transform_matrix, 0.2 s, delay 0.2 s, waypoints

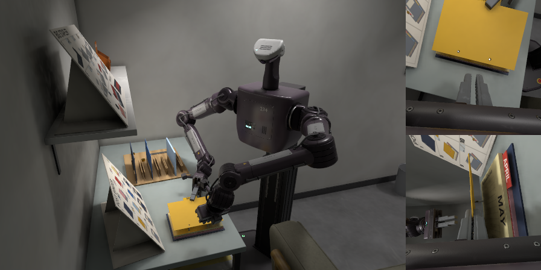R 445 -97 75, 83 53 -15, -8 -16 -98, 2. L 532 82 120, -15 -50 -85, -96 29 0, 7. Base. Camera 1115 687 834, -63 -67 -40, -73 69 0
right matrix: 0.546 -0.079 0.834 0.445 -0.833 -0.161 0.529 -0.097 0.092 -0.984 -0.154 0.075; gripper: 0.002
left matrix: -0.249 -0.956 -0.154 0.532 -0.813 0.293 -0.504 0.082 0.527 0.000 -0.850 0.120; gripper: 0.007
base: 0.000 0.000 0.000

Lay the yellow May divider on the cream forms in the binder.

right matrix: 0.549 -0.073 0.832 0.445 -0.830 -0.162 0.534 -0.097 0.096 -0.984 -0.150 0.055; gripper: 0.000
left matrix: -0.240 -0.959 -0.153 0.532 -0.810 0.284 -0.513 0.081 0.535 0.001 -0.845 0.121; gripper: 0.009
